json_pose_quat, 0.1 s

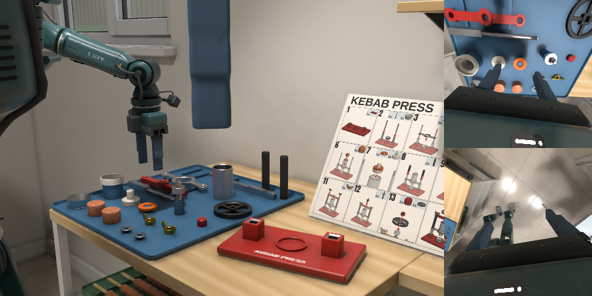R 378 -325 383, 0 0 -100, 0 -100 0, 110. L 237 480 120, 1 1 -100, 54 -84 0, 68. Base. Camera 376 -652 425, 3 97 -24, 100 -3 -2
{"right": {"position": [0.378, -0.325, 0.383], "rotation": [0.000, 1.000, 0.000, 0.000], "gripper": 0.110}, "left": {"position": [0.237, 0.480, 0.120], "rotation": [0.002, -0.959, -0.282, -0.005], "gripper": 0.068}, "base": [0.000, 0.000, 0.000]}

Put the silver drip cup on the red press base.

{"right": {"position": [0.378, -0.325, 0.382]}, "left": {"position": [0.179, 0.492, 0.101], "rotation": [0.003, -0.902, -0.432, -0.004]}}
